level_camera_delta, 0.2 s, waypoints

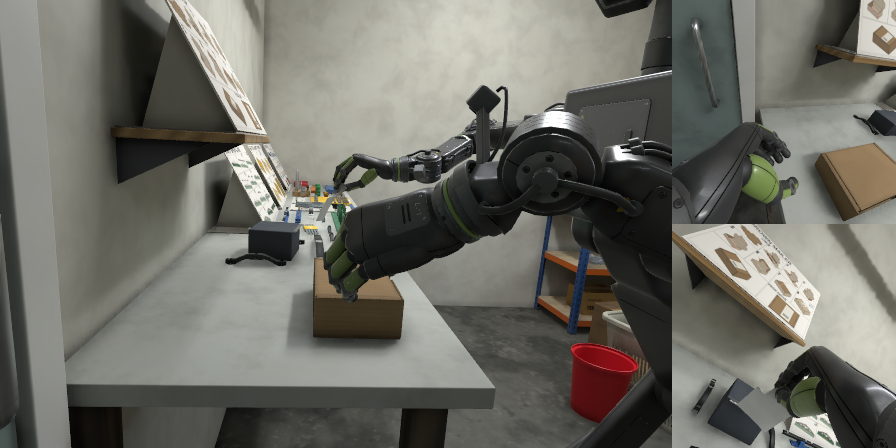R 16 108 1044, -72 69 5, -69 -72 5, 0, tips 15 43 123, 21 53 125, 4 53 124, -13 50 121, -28 52 109. L 46 135 456, -4 71 70, 100 -1 7, 29, tips 15 -25 124, 21 -68 125, 4 -68 125, -13 -69 122, -27 -71 109. Base. Camera 1144, 1 19 98, 100 -5 0

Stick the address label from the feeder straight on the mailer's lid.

R512488499501500499500t502508498i499491497m500497499r500500500l500499500 L500500500t500500500i500500500m500500500r500500500l500500500 B500500500
